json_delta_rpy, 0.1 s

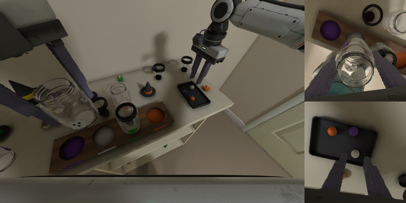R 540 -213 983, 0 0 -100, 91 41 0, 37. L 277 181 1130, 0 0 -100, 82 -57 0, 75. Base. Head 0 52. Camera 145 0 1309, 61 0 -79, 0 -100 0

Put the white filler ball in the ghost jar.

{"right": {"position": {"x": 0.0, "y": -1.6, "z": 1.2}}, "left": {"position": {"x": 1.0, "y": -0.7, "z": -14.0}, "grip": 0.51}}
